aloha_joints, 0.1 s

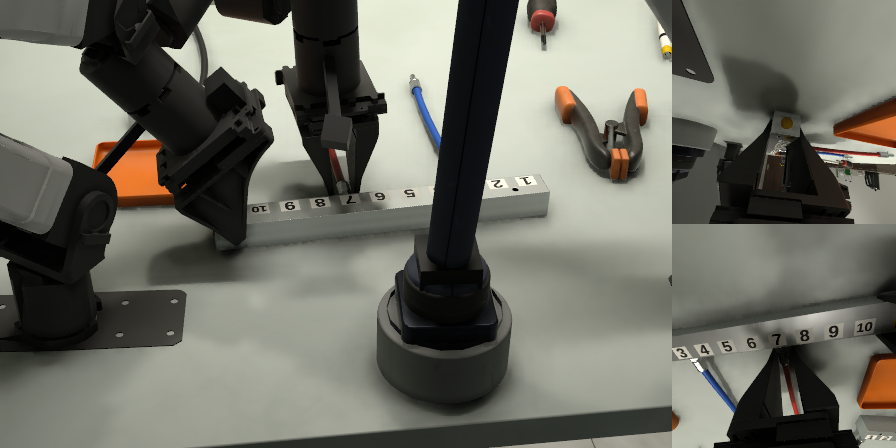R joints 63 38 78 66 91 54, 210 66 17, 0 -4 -100, -16 99 -4, 18. L joints 33 -45 160 38 62 -42, 165 166 17, 8 -62 -78, 99 13 0, 30. Camera -638 103 578, 82 -3 -58, -4 -100 -1
[0.583, -0.790, 2.790, 0.661, 1.081, -0.734, 0.40, 1.100, 0.658, 1.364, 1.154, 1.591, 0.943, 0.24]

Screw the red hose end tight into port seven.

[0.583, -0.790, 2.790, 0.661, 1.081, -0.734, 0.26, 1.010, 0.421, 1.745, 0.748, 1.393, 0.887, 0.33]
